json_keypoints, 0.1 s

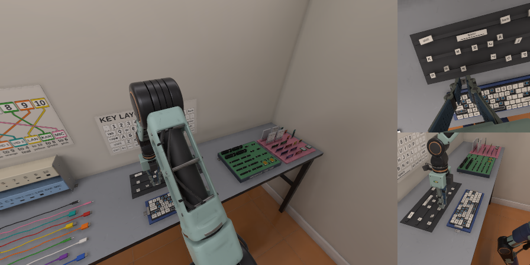R 539 -26 68, 0 0 -100, -13 -99 0, 15. Camera -8 84 716, 68 -47 -56, -57 -82 0
{"arm": {"points": [538.6, -26.8, 187.5, 541.3, -8.9, 67.6, 536.6, -44.0, 67.5]}}

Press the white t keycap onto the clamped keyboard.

{"arm": {"points": [489.8, -46.3, 182.5, 490.9, -31.5, 62.5, 486.4, -60.9, 62.6]}}
